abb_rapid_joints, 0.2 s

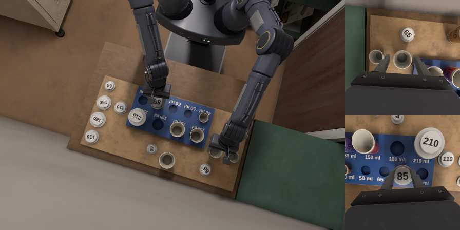R joints -20 41 -3 90 -33 38 31, 573 -80 108, 34 4 -94, 14 -99 1, 46. L joints 0 55 -1 55 -23 50 7, 710 239 99, 35 0 -94, -1 -100 0, 69. Torso joints 528. Base. Camera 761 45 1119, -15 -4 -99, -29 96 0
T_ROB_R: MoveAbsJ [-19.5,41.3,-3.1,90.5,-33.3,38.4,30.6], vmax, fine, tool0;
T_ROB_R: g_MoveTo 46.1;
T_ROB_L: MoveAbsJ [0.4,54.6,-0.8,55.4,-23.1,50.3,7.0], vmax, fine, tool0;
T_ROB_L: g_MoveTo 69.2;
Set_torso [527.5];
Set_base [0.0,0.0,0.0];

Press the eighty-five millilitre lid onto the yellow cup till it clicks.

T_ROB_R: MoveAbsJ [-19.5,41.1,-3.1,90.7,-33.3,38.3,30.6], vmax, fine, tool0;
T_ROB_R: g_MoveTo 43.9;
Set_base [0.2,0.0,0.0];
